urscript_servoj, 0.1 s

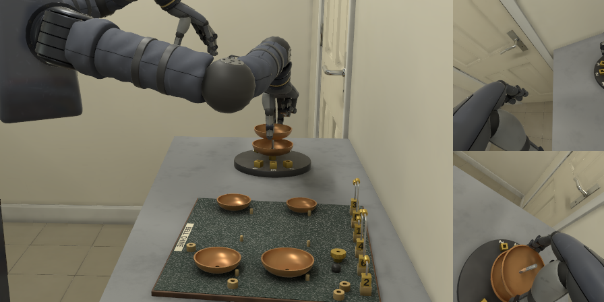R joints 71 53 -74 101 81 -56 -3, 561 -174 96, 1 0 -100, 65 76 0, 84, tips 16 -1 125, 24 100 126, 7 97 125, -10 43 56, -22 42 51. L joints 94 39 -74 123 66 -98 78, 484 105 247, 0 0 -100, -100 0 0, 96, tips 15 12 123, 21 -106 124, 4 -106 125, -13 -107 122, -28 -104 102. Torso joints 700. Base. Camera -248 -1460 491, 45 85 -29, 88 -47 0
servoj([1.2457, 0.9164, -1.2895, 1.7687, 1.4057, -0.9785, -0.0468]) # right
rq_move(32) # right
set_thumb([0.016, -0.001, 0.125]) # right
set_index([0.024, 0.100, 0.126]) # right
set_middle([0.007, 0.097, 0.125]) # right
set_ring([-0.010, 0.043, 0.056]) # right
set_little([-0.022, 0.042, 0.051]) # right
servoj([1.6417, 0.6809, -1.2938, 2.1407, 1.1453, -1.7154, 1.3673]) # left
rq_move(0) # left
set_thumb([0.015, 0.012, 0.123]) # left
set_index([0.021, -0.106, 0.124]) # left
set_middle([0.004, -0.106, 0.125]) # left
set_ring([-0.013, -0.107, 0.122]) # left
set_little([-0.028, -0.104, 0.102]) # left
set_torso([0.700])
set_base([0.000, 0.000, 0.0000])

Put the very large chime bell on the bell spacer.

servoj([1.2091, 0.9135, -1.2992, 1.7618, 1.3787, -0.9421, -0.0521]) # right
rq_move(71) # right
set_thumb([0.017, 0.009, 0.126]) # right
set_index([0.023, 0.095, 0.127]) # right
set_middle([0.007, 0.092, 0.126]) # right
set_ring([-0.010, 0.043, 0.055]) # right
set_little([-0.021, 0.041, 0.051]) # right
servoj([1.6418, 0.6814, -1.2936, 2.1420, 1.1454, -1.7158, 1.3679]) # left
